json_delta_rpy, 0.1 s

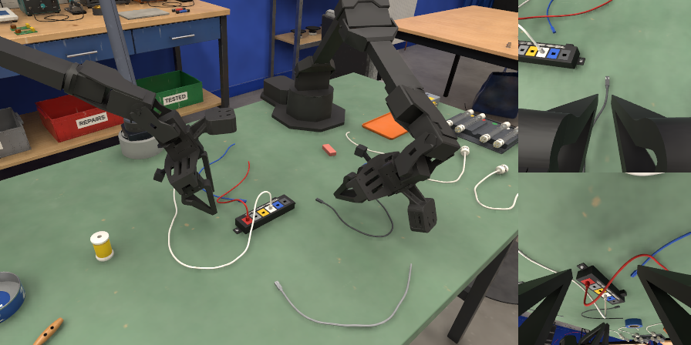R 325 26 853, 22 41 -89, -92 39 -5, 66. L 433 243 844, -62 -22 -76, -23 97 -9, 13. Camera 816 -196 1268, -69 46 -56, 54 84 1

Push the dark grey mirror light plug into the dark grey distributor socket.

{"left": {"grip": 0.24}}
